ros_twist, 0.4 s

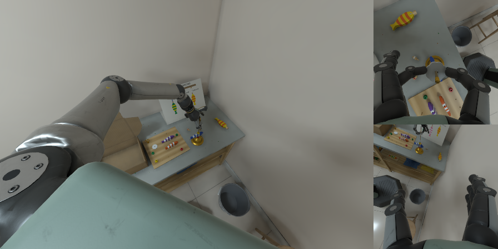R 413 -466 549, 50 58 -65, 87 -35 35, 126, tips 0 -75 145, 23 74 147, 0 74 147, -23 74 147. L 653 150 217, 18 -43 -88, -93 -37 -1, 33, tips 0 27 129, 23 -78 145, 0 -24 131, -23 -89 140. Base. Head 23 52. Camera 123 29 887, 57 24 -78, 39 -92 0

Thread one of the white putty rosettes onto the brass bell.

right_twist: {linear: {x: 0.001, y: -0.001, z: -0.001}, angular: {x: 0.00, y: 0.00, z: 0.00}}
right_gripper: {position: 0.126}
right_thumb: {thumb_x: 0.000, thumb_y: 0.000, thumb_z: 0.000}
right_index: {index_x: 0.000, index_y: 0.000, index_z: 0.000}
right_middle: {middle_x: 0.000, middle_y: 0.000, middle_z: 0.000}
right_ring: {ring_x: 0.000, ring_y: 0.000, ring_z: 0.000}
left_twist: {linear: {x: 0.004, y: -0.004, z: -0.057}, angular: {x: -0.65, y: -0.25, z: 0.00}}
left_gripper: {position: 0.018}
left_thumb: {thumb_x: 0.000, thumb_y: 0.000, thumb_z: 0.000}
left_index: {index_x: 0.000, index_y: 0.000, index_z: 0.000}
left_middle: {middle_x: 0.000, middle_y: 0.000, middle_z: 0.000}
left_ring: {ring_x: 0.000, ring_y: 0.000, ring_z: 0.000}
cmd_vel: {linear: {x: 0.000, y: 0.000}, angular: {z: 0.000}}
head: {pan: 0.00, tilt: 0.00}
